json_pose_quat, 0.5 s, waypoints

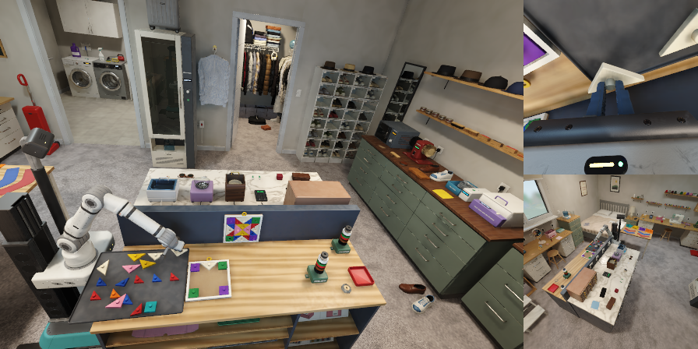R 611 -54 73, 15 40 -90, -93 36 0, 14. Base. Camera 801 -1061 1255, 20 83 -53, 98 -16 13
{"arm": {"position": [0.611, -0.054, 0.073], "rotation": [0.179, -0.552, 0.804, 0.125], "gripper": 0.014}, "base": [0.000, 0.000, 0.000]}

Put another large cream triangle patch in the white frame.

{"arm": {"position": [0.735, -0.131, 0.086], "rotation": [0.170, -0.283, 0.942, 0.052], "gripper": 0.000}}
